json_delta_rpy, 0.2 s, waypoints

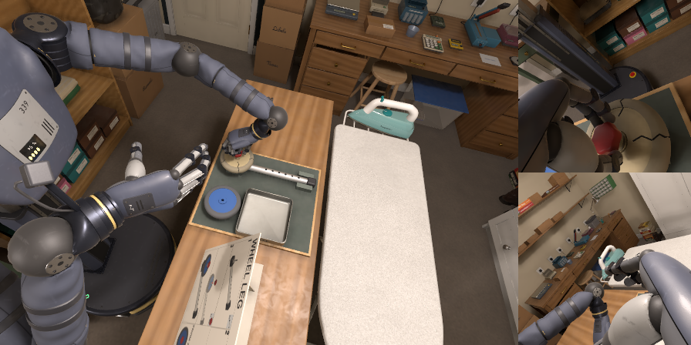R 439 -60 491, -2 96 -27, 100 4 7, 96, tips 15 -12 123, 21 106 124, 4 106 125, -13 107 122, -28 104 102. L 541 250 107, 0 0 -100, 100 7 0, 32, tips 14 -24 124, 24 -69 125, 6 -72 126, -10 -41 66, -21 -39 60. Camera 576 -346 888, 5 55 -83, 99 8 11

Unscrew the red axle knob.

{"right": {"position": {"x": 0.7, "y": 1.0, "z": -0.2}, "rotation": {"roll": 0.0, "pitch": 0.0, "yaw": 0.2}}, "left": {"position": {"x": -0.3, "y": 1.6, "z": -0.6}, "rotation": {"roll": -0.2, "pitch": 0.0, "yaw": 26.5}, "grip": 0.12, "thumb": {"thumb_x": 5.5, "thumb_y": -37.1, "thumb_z": -15.1}, "index": {"index_x": -3.0, "index_y": 17.3, "index_z": -5.5}, "middle": {"middle_x": -0.5, "middle_y": 19.2, "middle_z": -8.0}, "ring": {"ring_x": 0.0, "ring_y": 0.0, "ring_z": -3.1}, "little": {"little_x": 0.5, "little_y": 0.0, "little_z": -2.4}}}
